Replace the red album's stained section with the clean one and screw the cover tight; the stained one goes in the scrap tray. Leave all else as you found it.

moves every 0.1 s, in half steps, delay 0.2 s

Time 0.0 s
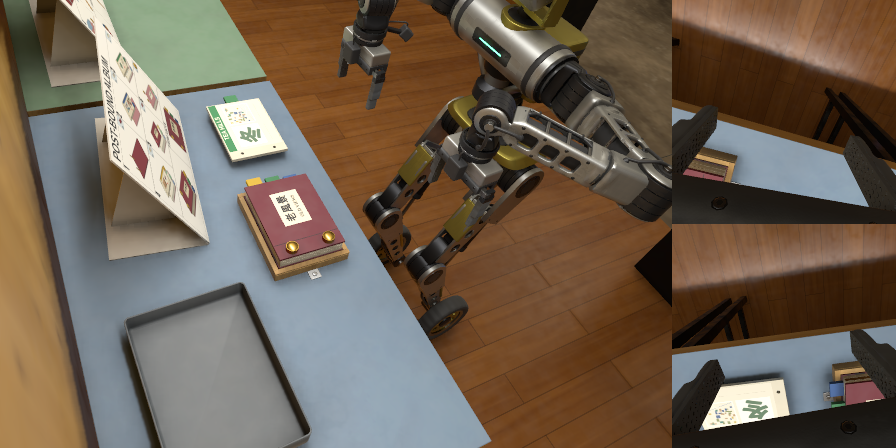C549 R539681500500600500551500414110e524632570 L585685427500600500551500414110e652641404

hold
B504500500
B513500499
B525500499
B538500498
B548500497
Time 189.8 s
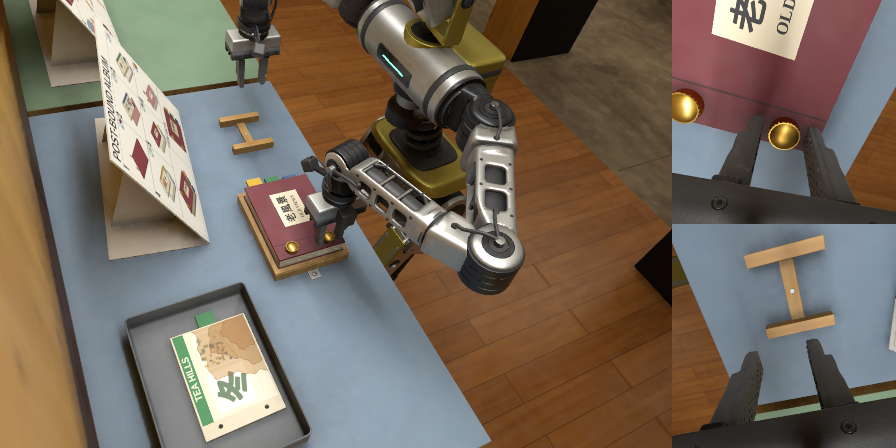C549 R480695513500600500410500457039e480640585 L529713419500600500587500550036e582655370

hold
hold
hold
L500500500500508500500
L500500500500546500500
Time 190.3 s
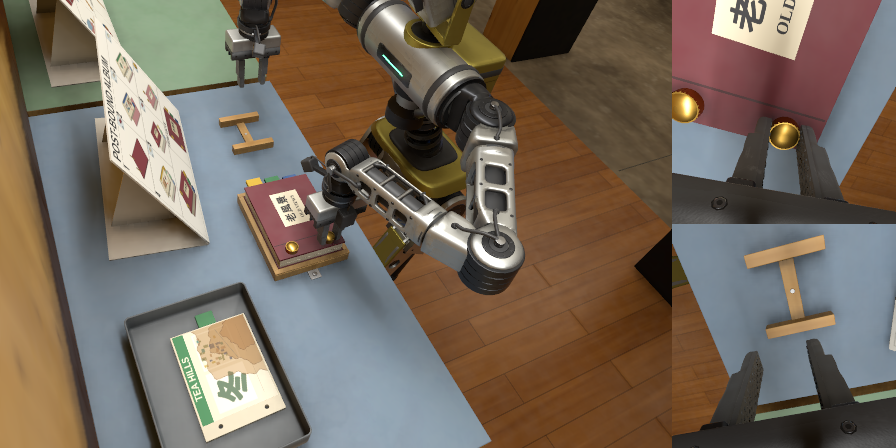C549 R480695513500600500410500457039e480640585 L529713419500600500587500550023e582655370

L500500500500588500500
L500500500500606500500e498494501
L500500500500610500500
L500500500500610500500
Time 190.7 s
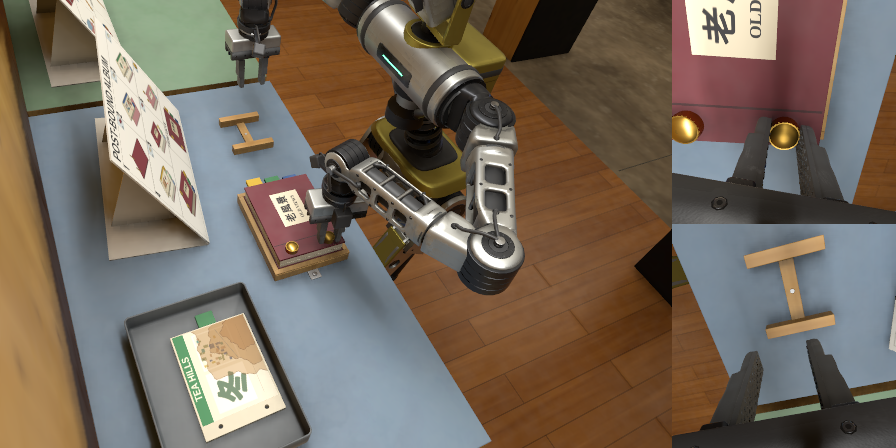C549 R480695513500600500410500457039e480640585 L529713419500600500600500498023e582655370

L500500500500610500500
L500500500500610500500e501492497
L500500500500610500500
L502500499500610500500
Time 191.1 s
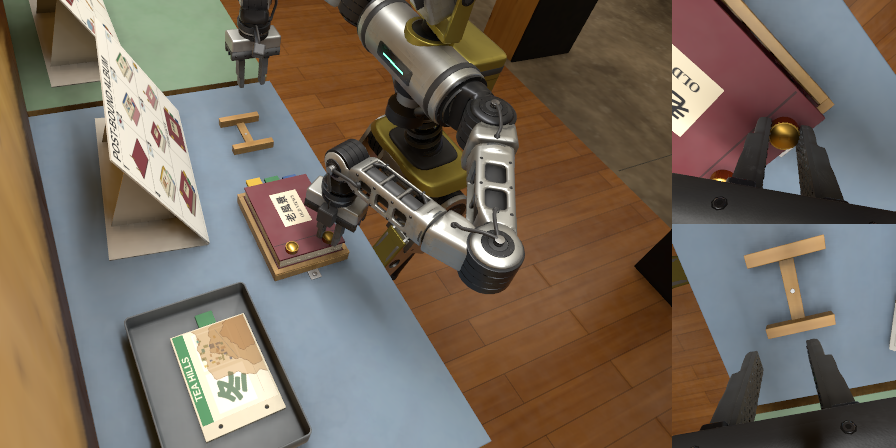C549 R480695513500600500410500457039e480640585 L529713419500600500566500425023e582654370

L502500499500610500500
L502500499500610500500e503492498
L502500499500610500500
L502500499500610500500
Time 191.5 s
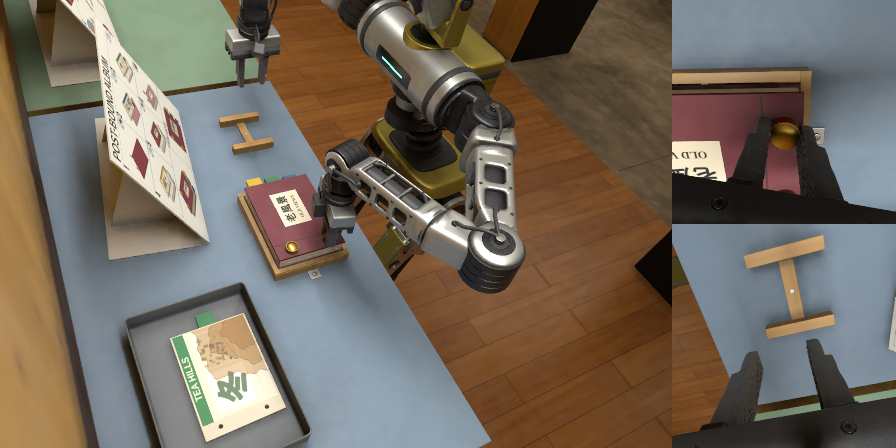C549 R480695513500600500410500457039e480641585 L529713419500600500499500400023e582653370

L502500499500612500500
L502500499499612498500
L501500497499610498500e499492498
L501500497500610500500
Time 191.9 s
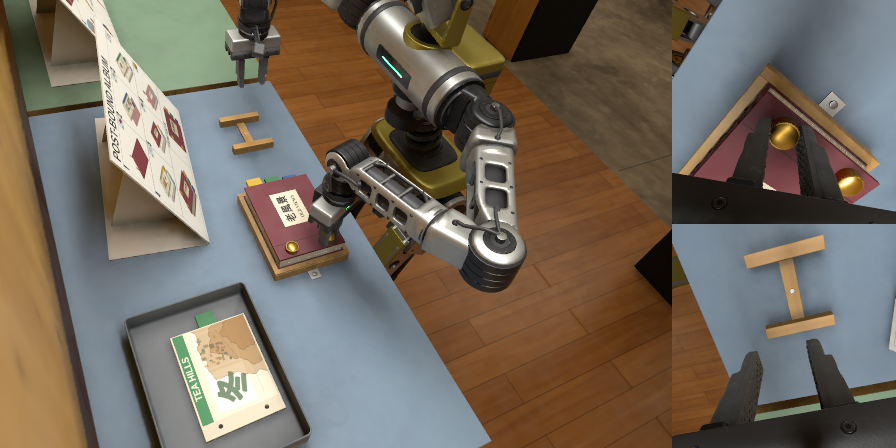C549 R480695513500600500410500457039e480641585 L529713419500600500419500442023e582653370

L501500497500610500500
L501500497500610500500
L501500497500610500500
L501500497498610501500e500492500
